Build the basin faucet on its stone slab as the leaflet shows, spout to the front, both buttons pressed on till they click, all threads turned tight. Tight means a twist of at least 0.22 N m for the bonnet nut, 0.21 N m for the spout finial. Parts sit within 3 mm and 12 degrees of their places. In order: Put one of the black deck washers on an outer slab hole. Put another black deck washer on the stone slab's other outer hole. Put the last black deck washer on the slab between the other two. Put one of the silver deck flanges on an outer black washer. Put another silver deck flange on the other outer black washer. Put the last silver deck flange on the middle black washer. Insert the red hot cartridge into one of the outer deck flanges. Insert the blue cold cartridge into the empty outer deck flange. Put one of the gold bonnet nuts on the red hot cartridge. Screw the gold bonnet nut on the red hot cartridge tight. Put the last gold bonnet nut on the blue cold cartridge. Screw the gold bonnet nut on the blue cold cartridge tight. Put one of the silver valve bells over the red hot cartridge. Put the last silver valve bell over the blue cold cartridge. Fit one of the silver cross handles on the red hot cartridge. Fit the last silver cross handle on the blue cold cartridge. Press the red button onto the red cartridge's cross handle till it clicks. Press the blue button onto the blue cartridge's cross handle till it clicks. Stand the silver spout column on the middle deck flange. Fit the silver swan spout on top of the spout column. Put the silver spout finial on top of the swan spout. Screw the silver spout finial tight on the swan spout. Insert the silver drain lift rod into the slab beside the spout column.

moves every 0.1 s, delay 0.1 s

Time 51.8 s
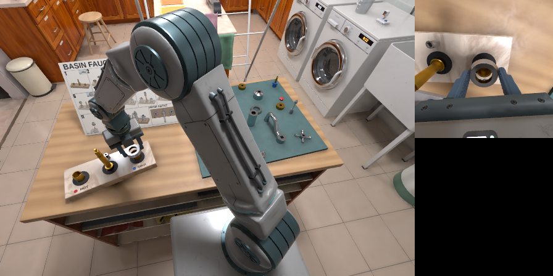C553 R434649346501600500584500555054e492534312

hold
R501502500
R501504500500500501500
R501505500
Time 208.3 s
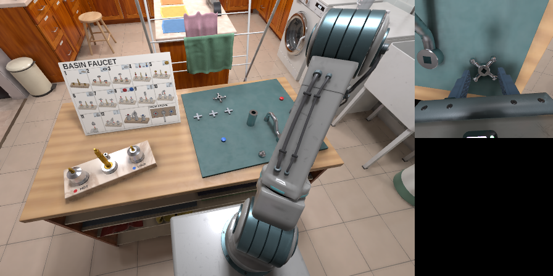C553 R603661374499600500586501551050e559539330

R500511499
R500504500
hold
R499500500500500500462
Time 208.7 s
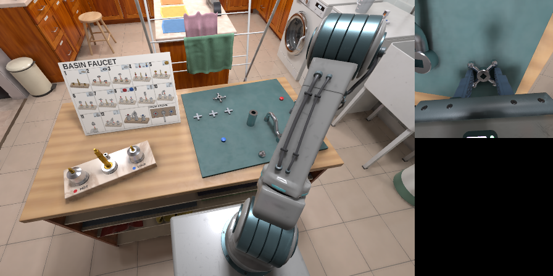C553 R604665374499600500586501552038e561542332

hold
hold
hold
R500490500e494496498
R499478500
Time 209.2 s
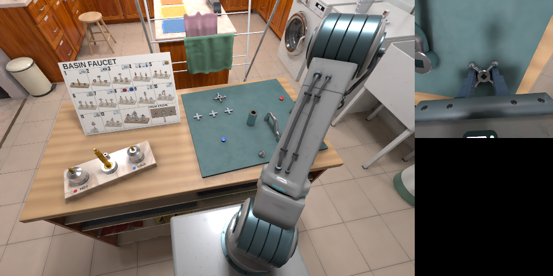C553 R603664374499600499585501552029e561542332

R492465498
R481460495500499500500
R466468491500497500500
R453481489500495500500
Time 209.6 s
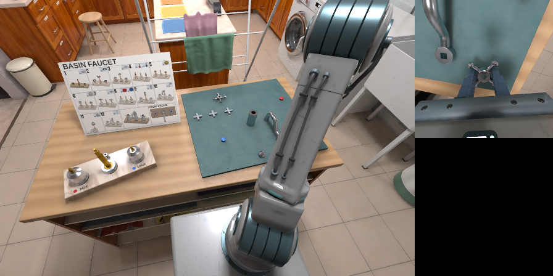C553 R598650373500600500585500553029e554535326

R446490488499495500500
R445491488499495500500
R446491487500495500500
R446491487500495501500
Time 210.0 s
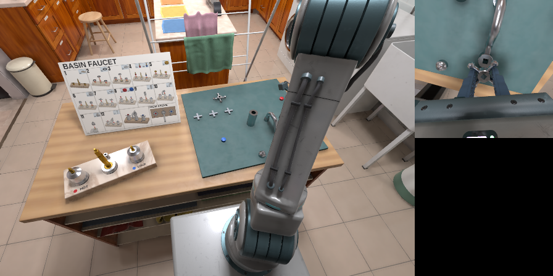C553 R576645368500600500581500559029e543526316

R446491487500495501500
R445491488499495500500
R445491487499495500500
R446492487500495501500
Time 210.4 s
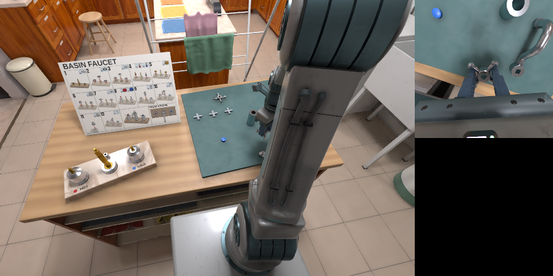C553 R552641362500600499576500565029e535521304

R446492487500495501500
R446491488500495500500
R445491488500495500500
R445491487500495501500
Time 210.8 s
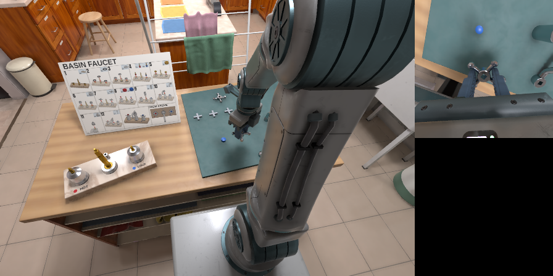C553 R530638357501600500571500570029e530518295

R446491487499495501500
R446491487499494500500
R445491488500494500500
R445491488500495501500
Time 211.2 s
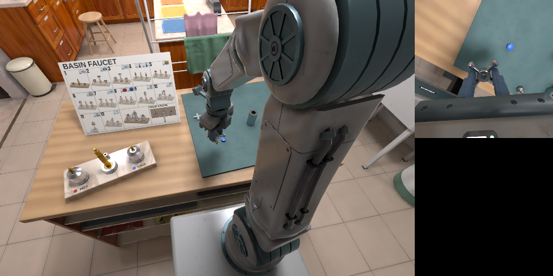C553 R506634351501600499565500576029e527517289

R446491487500495501500
R446492487500495501500
R446492488500495501500
R446491488500495500500
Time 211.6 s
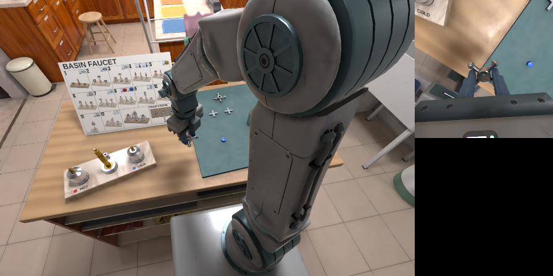C553 R483631346501600500560500580029e523517289

R446491488499495500500
R445491487500495501500
R445492487500495501500
R446491487500495500500
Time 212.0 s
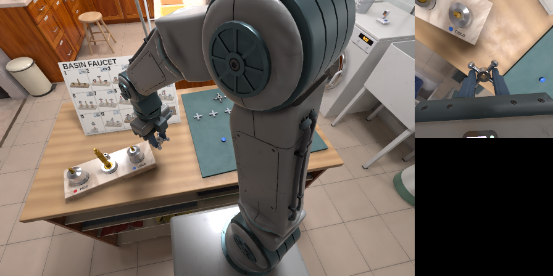C553 R460627340501600500553500585029e516519292

R446491488500495500500e474508508
R446491488500495501500
R446492487500495501500
R446492487500495500500
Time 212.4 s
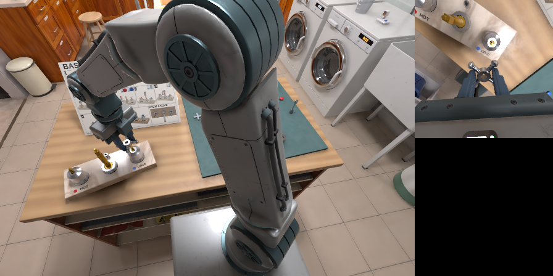C553 R437623335501600500547500588029e505522296

R446491487500495500500
R445491487500495501500
R446491488500495501500
R447493488500495500500
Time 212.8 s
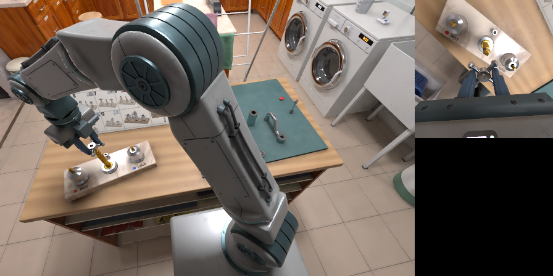C553 R414620329501600500540500592029e492529299

R449499488500495500500
R453507489500496501500
R465518492500497501500
R478527495500498501500
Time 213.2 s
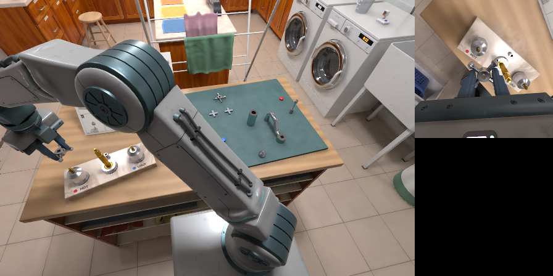C553 R393621325501600500534500594029e476539302

R490531498
R497530500
R500527500
R500522500
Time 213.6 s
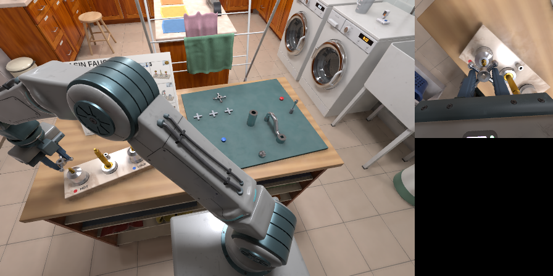C553 R389634324501600500533500594029e469546303

R501513500
R501504500
hold
hold
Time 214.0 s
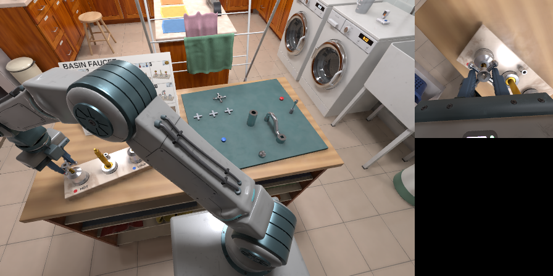C553 R389638324500600500533500594029e468548304

R500500500500499500500
R500502500500498500500
R500504500500497500500
R500505500500497500500
R500505500
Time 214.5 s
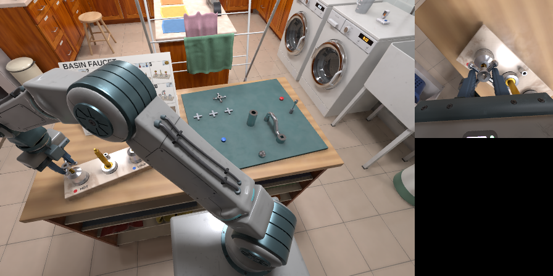C553 R389639324500600500530500595029e468548304

R501505500
R501505500
R500506501
R500506500
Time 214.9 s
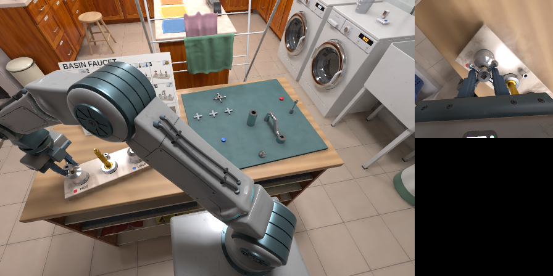C553 R389642324500600500529500596029e467549305

R500505500
R501505500
R501505500
R500505500
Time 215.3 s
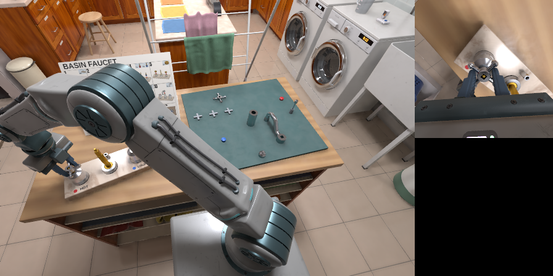C553 R389644324500600500529500596029e467550305

hold
hold
hold
hold
hold
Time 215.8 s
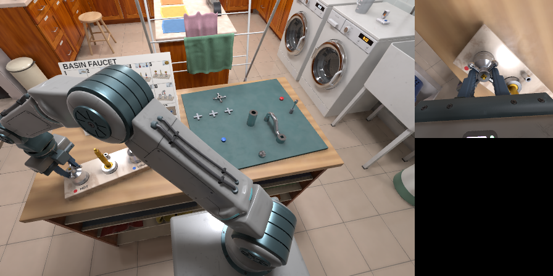C553 R389645324500600500529500596029e466550305

R501500500500500500513
hold
hold
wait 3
R500488500
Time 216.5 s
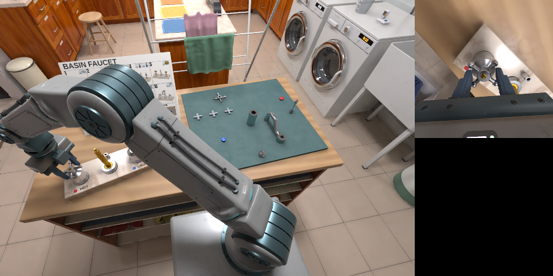C553 R389646324500600500529500596042e466550305

R500474500
R500459500
R502452501
R510451508
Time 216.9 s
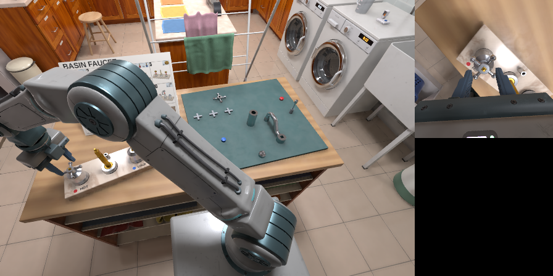C553 R389636324500600500529500596042e469547304

R520458517500501499500
R531476526500502499500
R537495532500502500508
R541506535500502500500
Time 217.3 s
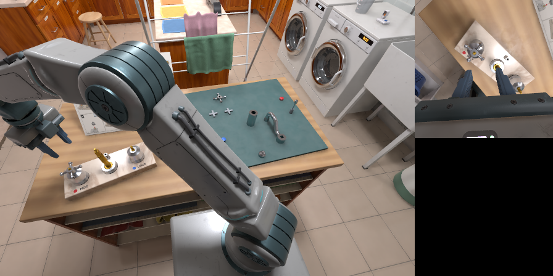C553 R396619330501600500530500595042e477540304

R542510536500502500500
R541511535500502500500
R541511535500503500500
R541511535
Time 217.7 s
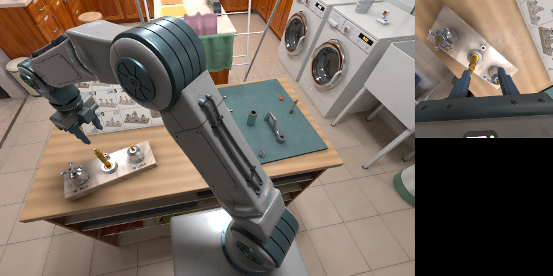C553 R413623345500600500533500594050e488534308

R541511535500502499500
R541512535500502499500
R541512535500503500500
R541511535
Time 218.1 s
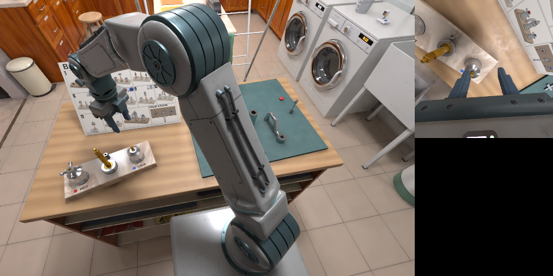C553 R431627360501600500536500593050e495533313

R541511535500502500500
R541511535500502500500
R542511535500503500500
R542511535
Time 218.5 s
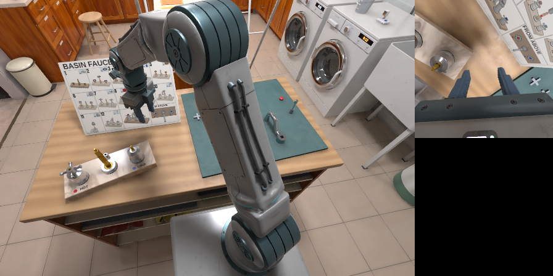C553 R448632375500600499539501592050e502533319

R541512535500502500500
R540512535500503499500
R541511535
R541510535501502500500
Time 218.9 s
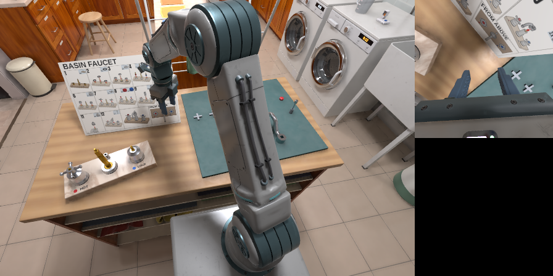C553 R468638392501600499543501590050e509537328

R541511535501502500500
R541511535500503500500
R541512535500503500500
R541512535
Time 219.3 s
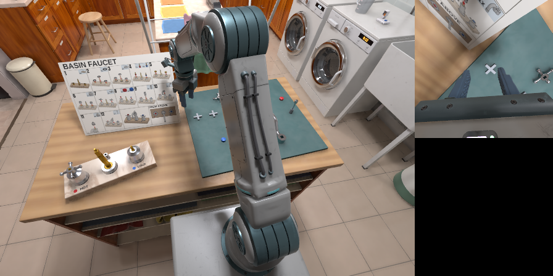C553 R483642405500600499546501589050e514541335

R541511535501502500500
R541511535500503500500
R541511535
R540512534501502500500
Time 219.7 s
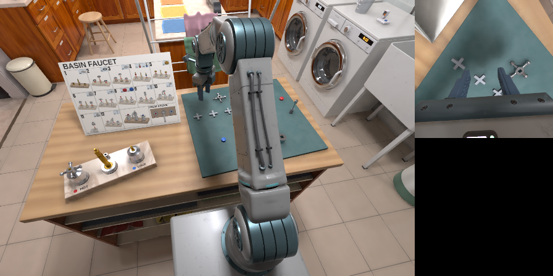C553 R500647420500600499549501587050e521549345

R537512532501502500500
R527515523
R516517513500501500500
R506511505
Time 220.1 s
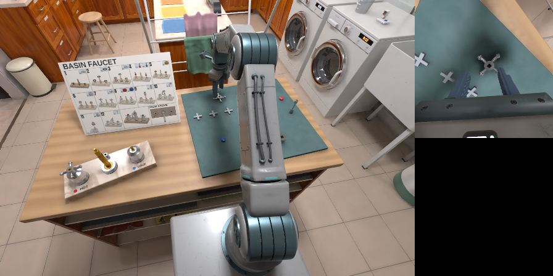C553 R515653433500600499551501586050e527560353

R502504502
R500500500
hold
hold
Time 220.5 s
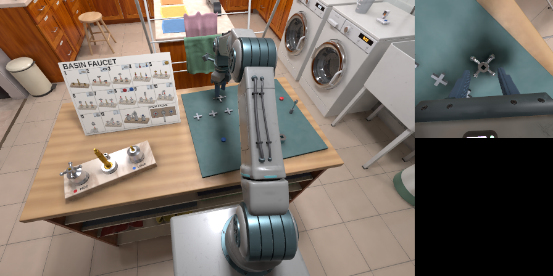C553 R517656434500600499552501586050e528562355

hold
R500510500
R499520500
R499523500500501500500
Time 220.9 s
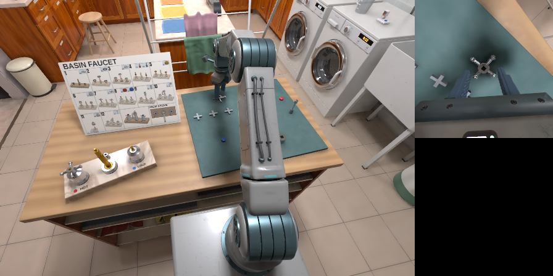C553 R517658434500600499552501586050e528563355

R500518500500501500488
R501510500
R501505500
hold
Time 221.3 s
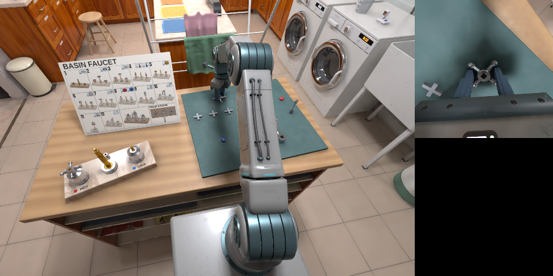C553 R517665434500600499552501585038e528566357

hold
R500499500500500500462
hold
hold
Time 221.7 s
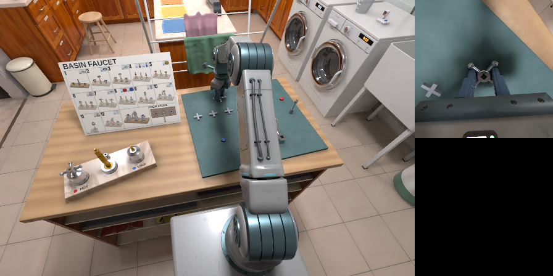C553 R517665434500600499552501585030e528566357

hold
R500500500
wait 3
R500490500
R498479498
R488473488500499500500e491477486
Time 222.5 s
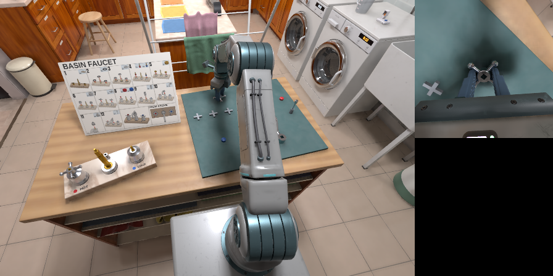C553 R517662434500600499552501585030e528566357

R477474476500498500500
R468480466500497499500
R465485462500497500500
R463488461500498500500
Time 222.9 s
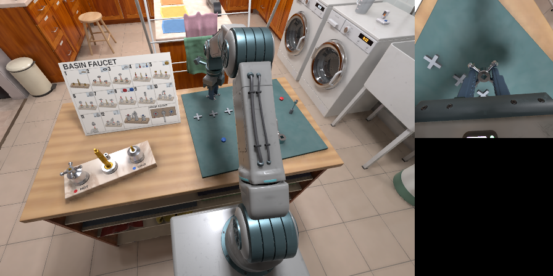C553 R507653423500600500550500587029e523554349

R463487460499498500500
R463487460499497500500
R463488461500497500500
R463488461500497500500
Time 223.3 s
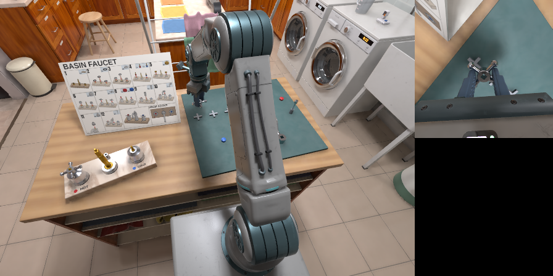C553 R491648407500600500546500589029e517543338

R463488461499497500500
R464488461499497500500
R464488460500497500500
R463487460500497500500
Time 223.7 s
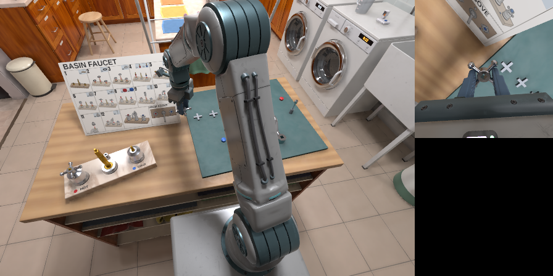C553 R475643390500600500543500590029e511536328

R463487460
R463488461499498500500
R463488461499497500500
R463488461500497500500
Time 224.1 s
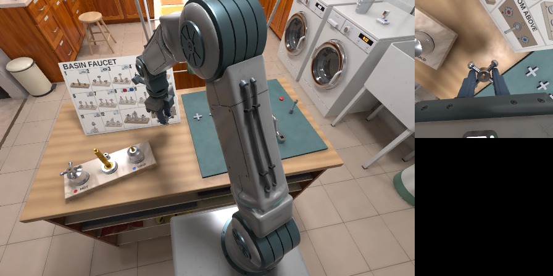C553 R460638373501600499539500592029e507531318

R463488461500497500500
R463488460500497500500
R464489462500497501500
R467497465500497501500
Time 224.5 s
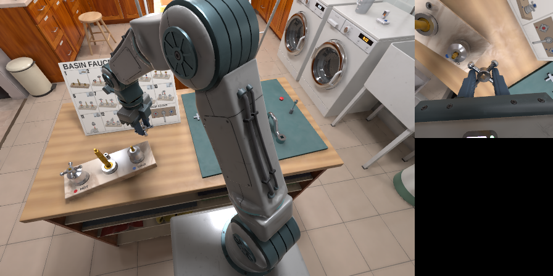C553 R444633356501600500535500594029e502528310

R472505470
R483514482499499500500
R494518494
R500513500
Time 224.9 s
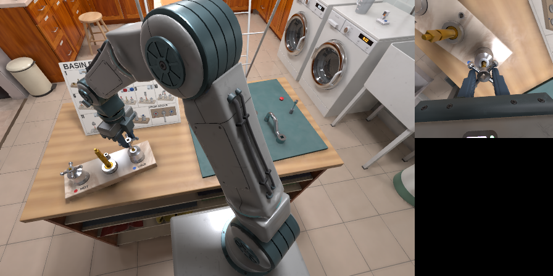C553 R435636346501600499533500594029e498529307

hold
hold
hold
R501500500
R500502500500499499500
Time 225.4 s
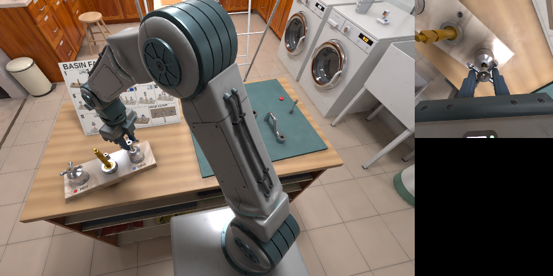C553 R434638346500600499533501594029e496530308

R500505500
R500506500
R500505500500499500500
R500505500
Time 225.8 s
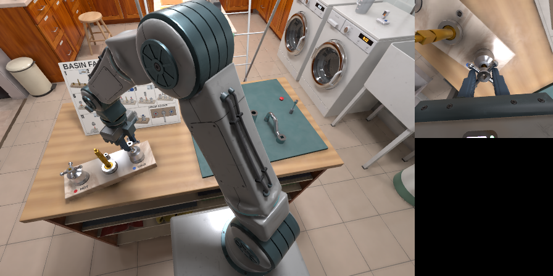C553 R435640346501600499532500595029e495531309

R500506500
R500506500
R501505500
R501505500
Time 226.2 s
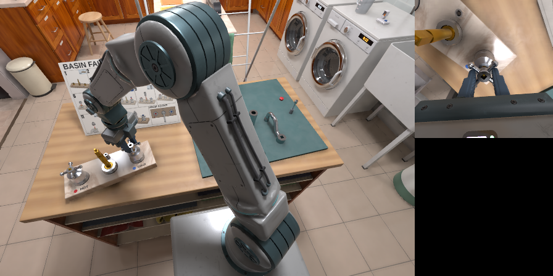C553 R434643346501600499531500595029e494531310

R500505500
R500505500
R500505500
hold
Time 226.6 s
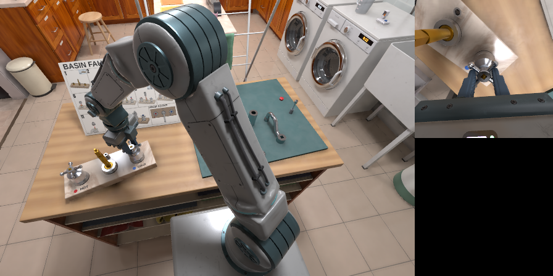C553 R434645346501600499531500595029e494532310

hold
hold
R500500500500500500513
hold
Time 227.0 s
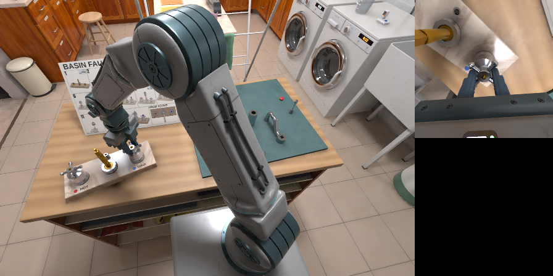C553 R434646346501600499531500595030e493532311

hold
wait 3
R501488500
R502475501500501500500
R510466507501503500500
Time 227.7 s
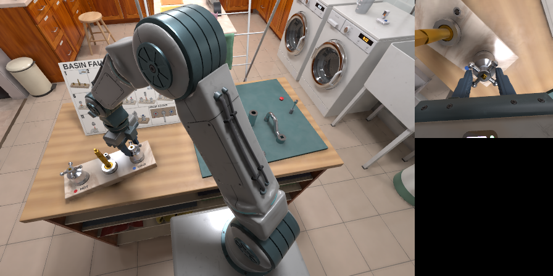C553 R435644346502600499531500595042e494532310

R521468515500506500500
R532481524500510500500
R541497530500513500497
R544506532500514500500
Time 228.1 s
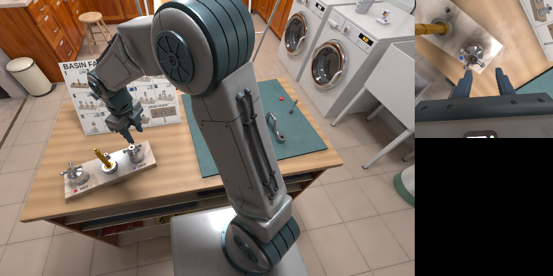C553 R445632353501600500542500591042e503527307

R545507533500514500500
R544507533500513500500
R544506533500513500500
R544506532500514500500
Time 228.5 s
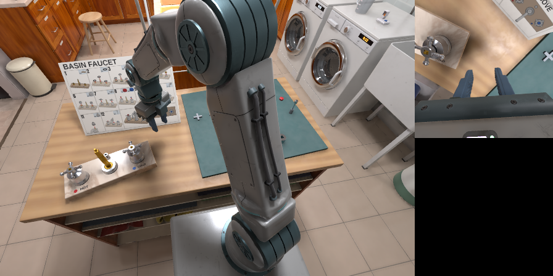C553 R461635366501600499557500582039e508527310

R545506532500514500500
R545507533500514500500
R544507533500514500500
R545507531500514500500
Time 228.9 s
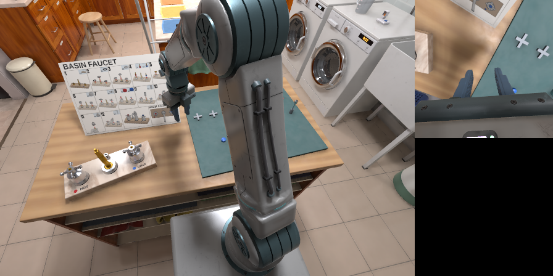C553 R480638379500600499573501569039e513528316

R546506530501514499500
R547506529501514499500
R546506529500514500500
R547507527500513500500
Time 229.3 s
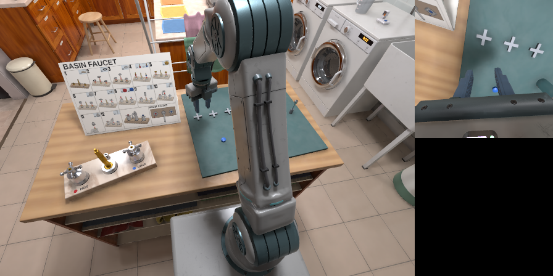C553 R499640392501600499585500552039e518531323

R549507526500513500500
R549506525500514500500
R550506524501514500500
R550507523501514500500
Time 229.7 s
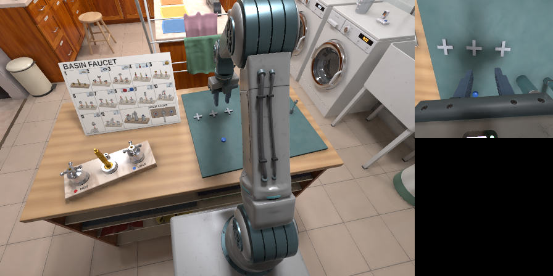C553 R519643404500600498594500534039e524536331

R550507521500514500500
R551507521500514500500
R551506520501514500500
R551506519501514500500
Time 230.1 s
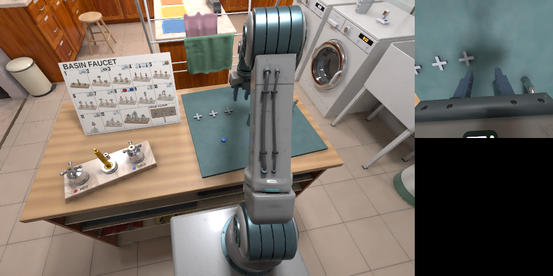C553 R541646413500600499599501513039e532542339

R551506519500513500500
R551507520500513500500e519525519
R552507520500514499500
R551507519501514499500
